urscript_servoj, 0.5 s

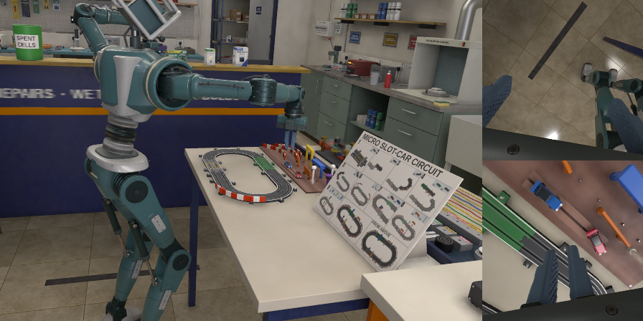R joints 96 61 -104 88 -87 81 -4, 493 -380 110, 0 0 -100, 51 -86 0, 13. L joints 13 129 -9 107 128 -85 8, 326 445 320, 0 0 -100, 0 -100 0, 110. Torso joints 431. Base. Camera -694 -1444 581, 62 71 -33, 76 -64 6
servoj([1.6686, 1.0657, -1.8077, 1.5288, -1.5206, 1.4219, -0.0779]) # right
rq_move(226) # right
servoj([0.2229, 2.2464, -0.1539, 1.8762, 2.2322, -1.4829, 0.1463]) # left
rq_move(0) # left
set_torso([0.431])
set_base([0.000, 0.000, 0.0000])

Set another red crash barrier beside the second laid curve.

servoj([1.5949, 0.8832, -1.7843, 1.2557, -1.5008, 1.3871, -0.4243]) # right
servoj([0.2238, 2.2464, -0.1543, 1.8770, 2.2324, -1.4830, 0.1465]) # left
set_base([0.000, 0.000, 0.0002])
